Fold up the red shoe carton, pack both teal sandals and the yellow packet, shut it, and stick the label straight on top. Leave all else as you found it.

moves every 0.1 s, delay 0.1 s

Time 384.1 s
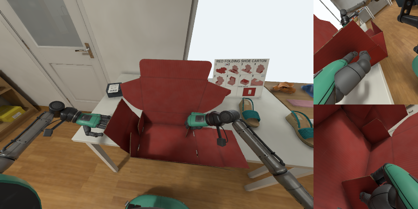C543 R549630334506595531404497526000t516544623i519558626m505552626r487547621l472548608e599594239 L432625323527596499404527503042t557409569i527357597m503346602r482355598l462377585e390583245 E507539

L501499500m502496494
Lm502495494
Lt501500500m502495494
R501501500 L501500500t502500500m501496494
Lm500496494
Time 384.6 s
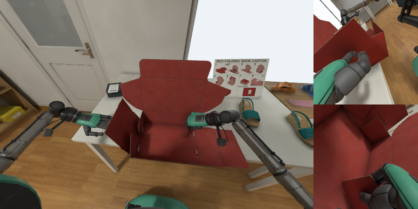C543 R549630334506595531404497526000t516544623i519558626m505553626r487547621l472548608e599594239 L432624323528596500404528503043t556409568i527357597m506344599r482355598l462377585e390583245 E507539

Lt499500500m498496494
L501499500500500499500t506506505i497517516m497525520r503525518l504512512
L508496500499501494500t514523520i494549528m498579524r505546523l510530523
Rt503529484r501496498 L515493501499502489500t509545539i495545525m500577520r504542519l510529521
L520491502499502486500t482563547i497530511m501552500l506518511
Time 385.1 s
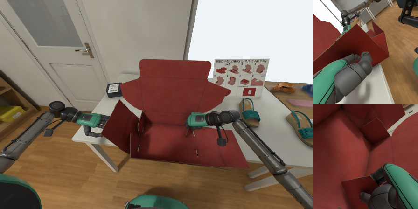C543 R549630334506595531404497526000t516544623i519558626m505553626r487548622l472548608e599594239 L434623323533595499406533504014t567421580i523388620m503397626r486389618l469395602e392585246 E507539

L521491502499501485500t447561537i499513503m501522494r501513502l502506503
L521490502499501485500t450543518m500507498
L521491502499502485500t471525504m500488503r501506500
L521491502499502485500t490512499i500501500m500484504r500503499
L521492502499502485500t501506500m500485503
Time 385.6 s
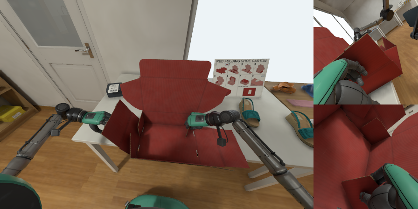C543 R549630334506595531404497526000t516544623i519558626m505553626r487547622l472548608e599594239 L445618324556583496417556506063t519494625i521409626m504423623r488409622l472408608e399591249 E507539

L521491501499502485500t496502499m500485501r500499500l501501501
L521491501499502486500t497500500m500487501l501502501
L524492500499501488500m500489500l500501501
L527492499499500492500l500499500
L530493498499500495500
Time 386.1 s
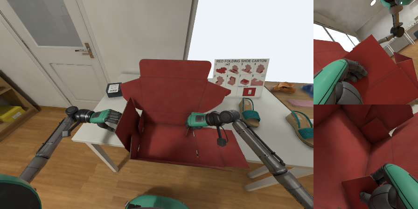C543 R549630334506595531404497526000t516544623i519558626m505553626r487547622l472548608e599594239 L457613324574567493433574507075t515497625i521409625m504405625r488409622l472408608e406596251 E507539

L531493497500500497500m500499500e507505498
L531495497500500499500
L531497497500500503500m499501501
L532502497501500509500m499501501
L531506497502500515500
